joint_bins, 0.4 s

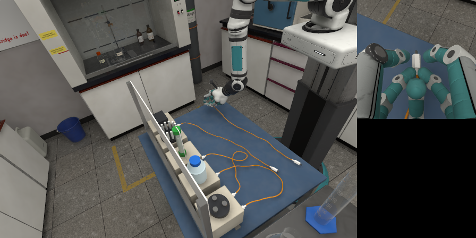R joints 6 66 117 35 -49 155, 542 -161 70, 52 -49 -70, -77 7 -63, 24, tips 0 -28 146, 27 -9 147, 5 10 148, 12 -17 93, -9 -1 147. Torso joints 928. Base. Camera 799 718 775, -4 -75 -66, -96 20 -18

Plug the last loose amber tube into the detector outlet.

148 130 113 50 139 130 35 128 128 128 128 128 128 128 128 128 128 128 128 128 128 128 128 128 128 128
